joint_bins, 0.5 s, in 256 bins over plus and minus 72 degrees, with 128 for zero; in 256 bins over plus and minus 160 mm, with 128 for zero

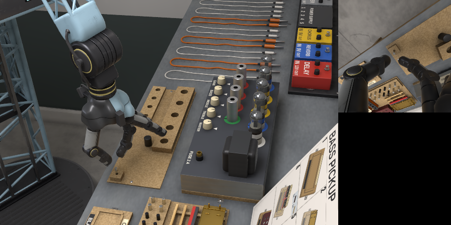R joints 7 46 8 106 -12 29 -77, 700 1 71, -1 1 -100, 6 100 1, 16, tips 0 -21 176, 30 125 156, 0 18 178, -30 125 157. Torso joints 666. Camera 1507 -495 867, -62 52 -59, 68 73 -7

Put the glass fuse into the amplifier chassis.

128 129 128 128 128 127 128 26 128 128 128 128 128 128 128 128 128 128 128 128 128
